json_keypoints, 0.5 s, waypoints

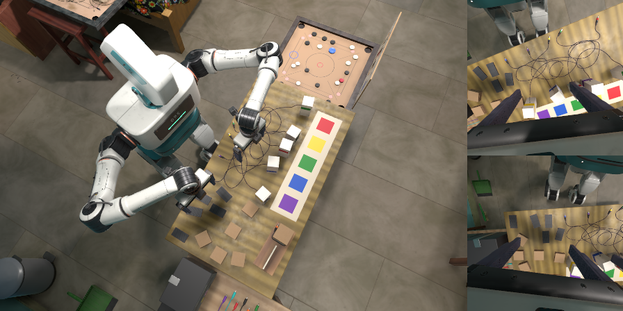R 408 -165 247, 0 0 -100, 0 100 0, 128. L 426 114 228, 0 0 -100, 0 100 0, 128. Base. Camera 719 -214 1416, -26 20 -95, 77 64 -7
{"right": {"points": [408.3, -165.3, 366.6, 408.1, -239.2, 246.5, 408.3, -91.2, 246.6]}, "left": {"points": [425.7, 114.1, 347.9, 425.9, 188.0, 227.8, 425.9, 40.0, 227.9]}, "base": [0.0, 0.0, 0.000]}

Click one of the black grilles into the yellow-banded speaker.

{"right": {"points": [408.1, -165.3, 366.7, 378.8, -203.0, 246.7, 437.1, -127.6, 246.7]}, "left": {"points": [425.7, 113.9, 347.8, 398.0, 150.2, 227.8, 453.8, 77.8, 227.9]}, "base": [-0.1, 0.0, 0.000]}
